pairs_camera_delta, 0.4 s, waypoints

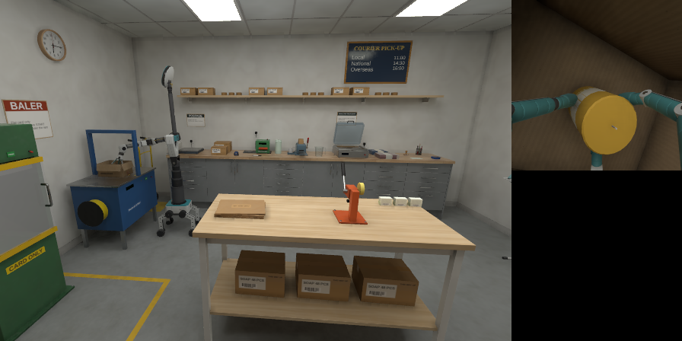R -1752 -2 3132, -30 95 -2, -95 -30 12, 56, tips 0 -34 198, 30 18 199, -30 17 199. Base. Camera 1630, 0 -97 -24

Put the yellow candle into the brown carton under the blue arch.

position x=+1 y=-2 z=+1 grip=-15 thumb thumb_x=-1 thumb_y=+12 thumb_z=-3 index index_x=-23 index_y=-10 index_z=-6 middle middle_x=+25 middle_y=-11 middle_z=-7 | base forward=+0 left=+0 turn_left=+0.0
